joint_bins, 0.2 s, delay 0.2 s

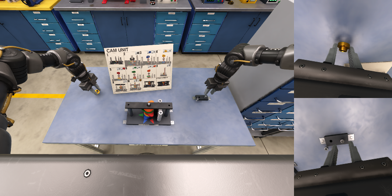R joints 94 42 -126 84 -57 6 -52, 549 -403 920, 0 0 -100, 9 -100 0, 31. L joints 85 34 -122 63 -51 25 19, 588 349 879, -6 -24 -97, 96 -28 1, 31. Torso joints 840. Base. Head 0 57. Camera 120 0 1522, 54 0 -84, 0 -100 0

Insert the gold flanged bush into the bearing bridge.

128 128 128 128 128 128 128 73 130 125 130 142 120 99 121 0 128 128 128 128 128 128
